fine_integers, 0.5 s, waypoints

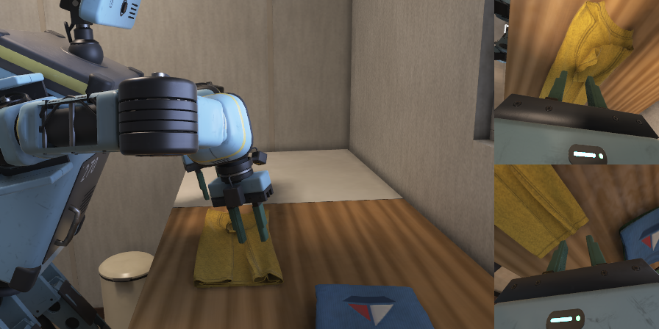R 449 -164 904, 21 -2 -98, 90 -38 20, 36. L 363 129 906, 20 -1 -98, 95 25 19, 36. Base. Camera 426 -1046 1262, 2 97 -24, 100 -3 -3
44866,-16407,90391,24904,16661,2447,3606,36344,12944,90566,18168,23533,1778,3558,0,0,0

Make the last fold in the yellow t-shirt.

47626,-16054,89858,28777,10313,973,3306,34464,2870,90092,11179,27545,1095,3558,-19,13,0
